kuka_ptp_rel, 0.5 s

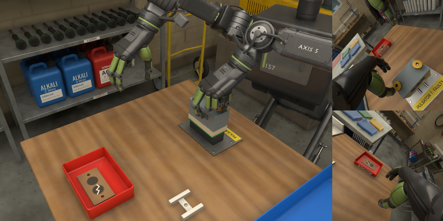R joints 128 44 -108 95 -96 79 -117, 548 -235 1005, 1 0 -100, 97 -24 1, 70, tips 15 4 124, 24 90 125, 6 90 125, -10 40 66, -22 39 60. L joints 112 19 -90 105 81 -71 60, 445 -52 939, -1 0 -100, -86 50 1, 53, tips 12 -9 124, 24 -78 126, 6 -77 125, -10 -41 66, -22 -39 59. Torso joints 249. Base. Camera 1013 278 1416, -61 -52 -60, -65 76 0

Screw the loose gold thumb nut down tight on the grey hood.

R: PTP_REL {A1 0.16, A2 -0.15, A3 0.09, A4 -0.17, A5 0.16, A6 0.19, A7 -0.10}
L: PTP_REL {A1 2.61, A2 -5.64, A3 -1.64, A4 -1.68, A5 -1.21, A6 -3.74, A7 11.01}
L: GRIP(39.9)
L: SET_thumb({thumb_x 1.9, thumb_y -3.2, thumb_z 0.7})
SET_torso({t1 -1.7})
